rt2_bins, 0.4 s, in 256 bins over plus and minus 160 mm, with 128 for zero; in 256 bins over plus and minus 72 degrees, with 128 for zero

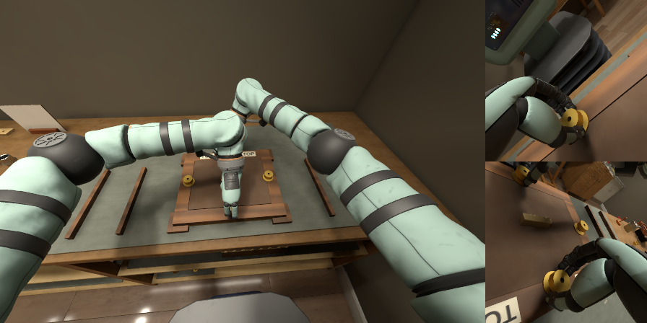R 584 -1 54, 0 0 -100, -57 82 0, 34, tips 13 16 105, 20 62 105, 5 63 106. L 384 -2 53, -1 0 -100, 100 7 -1, 21, tips 14 -22 105, 20 -55 105, 5 -55 105. Base. Camera 185 -8 461, 66 -8 -75, -9 -100 2

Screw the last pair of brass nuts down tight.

0 128 128 128 128 128 121 190 128 132 128 128 122 128 128 121 127 128 128 128 128 128 136 181 128 140 131 129 121 130 128 122 130 128 128 128
